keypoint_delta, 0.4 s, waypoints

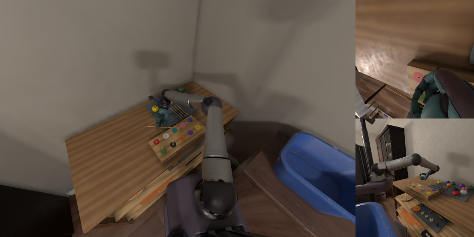R -129 616 433, -7 -3 -100, -24 97 -1, 0, tips 18 38 106, 19 53 108, 7 45 64, -10 42 58, -21 41 52. Base. Head -8 50. Camera 760, 0 77 64, 100 0 0

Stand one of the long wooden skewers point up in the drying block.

R523507469412467527429467518t500503499i500496498r500500500l500500500 B500500500
